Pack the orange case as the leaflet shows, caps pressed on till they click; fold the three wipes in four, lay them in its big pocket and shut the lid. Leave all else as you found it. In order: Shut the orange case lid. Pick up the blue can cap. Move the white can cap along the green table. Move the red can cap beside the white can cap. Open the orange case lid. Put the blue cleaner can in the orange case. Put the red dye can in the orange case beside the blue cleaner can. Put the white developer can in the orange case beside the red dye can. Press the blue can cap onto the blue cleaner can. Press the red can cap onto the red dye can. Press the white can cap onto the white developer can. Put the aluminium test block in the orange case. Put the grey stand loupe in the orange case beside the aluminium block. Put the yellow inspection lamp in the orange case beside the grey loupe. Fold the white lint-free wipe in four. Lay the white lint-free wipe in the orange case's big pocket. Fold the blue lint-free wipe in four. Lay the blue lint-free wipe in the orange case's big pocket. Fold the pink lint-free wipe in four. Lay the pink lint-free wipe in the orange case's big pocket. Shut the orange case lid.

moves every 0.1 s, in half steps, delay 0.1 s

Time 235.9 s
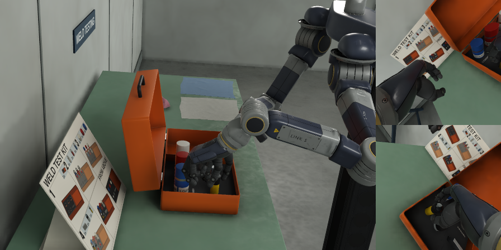C524 R534685570500600500409500459041t515519624i524575625m506575625r490542557l478541552e582657653 L520660520500600500597500475026t515474624i523433625m506433625r490460566l478461560e619628502

Ri500501500r500500506l501499504
Rr500499505l501499504
Ri500501500r500500504l500500502
Rr500500502l500500502
Rl500500501
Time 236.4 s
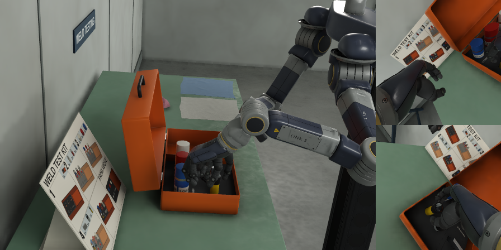C524 R534685570500600500409500459046t515516624i524577625m506577625r490540565l479539559e582657653 L520660520500600500597500475026t515474624i523433625m506433625r490460566l478461560e619628502

hold
R503490503
R503474503
R501452502
R503436500
R503430500
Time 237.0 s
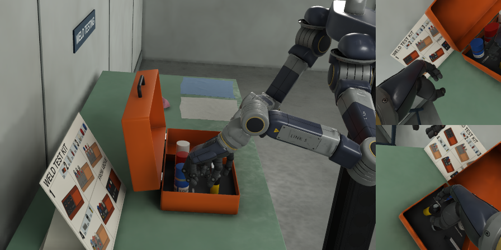C524 R534680570500600500409500459046t515516624i524577625m506577625r490540566l478539560e581656652 L520660521500600500597500475026t515474624i523433625m506433625r490460566l478461560e619628502

R501436502
R501448502
R503462503
R503476503
hold
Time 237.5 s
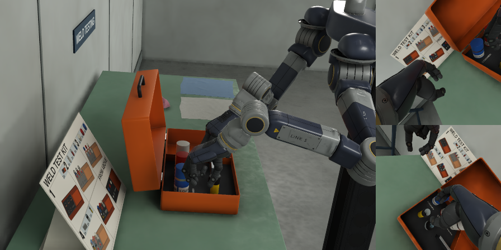C524 R534665570500600500409500459046t515516624i524577625m506577625r490540566l478539560e576651648 L520660520500600500597500475026t515474624i523433625m506433625r490460566l478461560e619628502

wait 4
R501500502
hold
hold
hold
B500498500
B499494500
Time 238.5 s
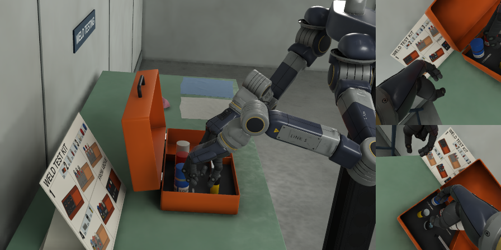C524 R534664570500600500409500459046t515516624i524577625m506577625r490540566l478539560e576651648 L520660521500600500597500475026t515474624i523433625m506433625r490460566l478461560e619628503

B499487500
R502498506500500500500 B498480500
B497472500
B496466500
B496460500
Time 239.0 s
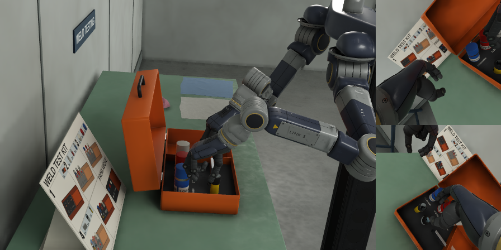C524 R534664578500600501409500459046t515516624i524577625m506577625r490540566l478539560e577651656 L520660529500600501597500475026t515474624i523433625m506433625r490460566l478461560e619628511

B496455500
B495450500
B494445500
B494440500
B493437500
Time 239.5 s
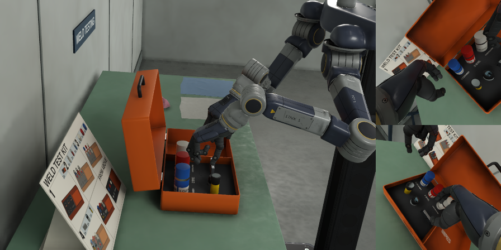C524 R537664604500600501409500459046t515516624i524577625m506577625r490540566l478539560e579651682 L523660554500600501597500475026t515474624i523433625m506433625r490460566l478461560e622628536

B493434500
B493431500
B493430500
B492429500
B493429500
